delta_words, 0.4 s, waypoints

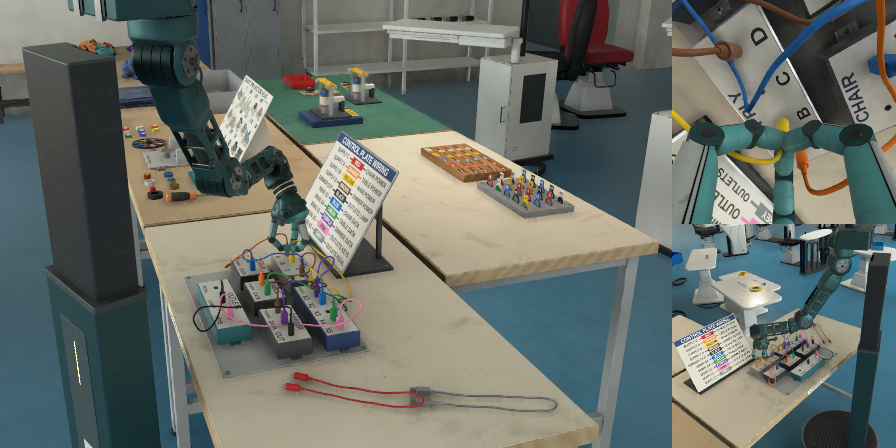R -116 847 1909, 1 100 -2, -76 2 65, 1, tips 0 -9 137, 6 3 135, -9 5 137. Base. Camera 1744, 0 37 93, 100 0 0

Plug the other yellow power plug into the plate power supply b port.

R left 1 down 4 near 3 tipaway 0 open 3t500513489i486492487m517490484 B500500500
